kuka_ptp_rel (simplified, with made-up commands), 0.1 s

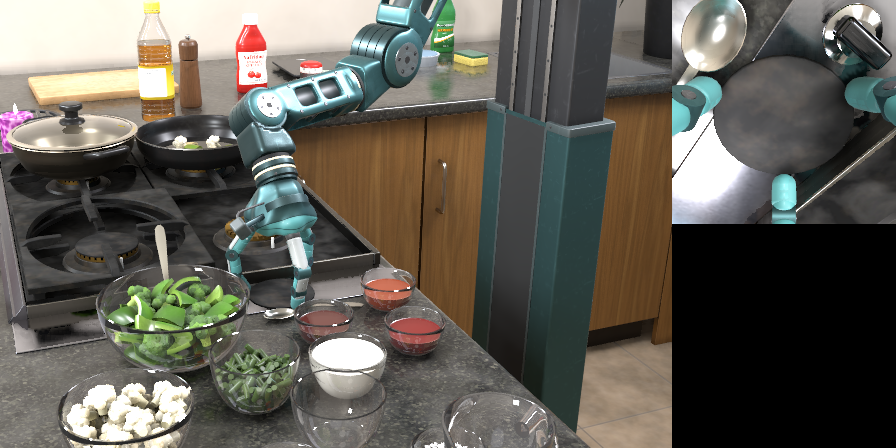R joints -15 30 57 38 -78 100, 521 188 14, 0 -2 -100, -1 -100 2, 88, tips 0 -52 152, 45 26 152, -46 26 152. Torso joints 845. Base. Camera 1029 1269 582, -45 -81 -37, -88 48 1

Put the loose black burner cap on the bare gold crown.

GRIP(84.6)
SET_thumb({thumb_x 0.0, thumb_y 2.3, thumb_z -0.1})
SET_index({index_x -2.3, index_y -1.0, index_z -0.1})
SET_middle({middle_x 1.9, middle_y -1.5, middle_z -0.1})
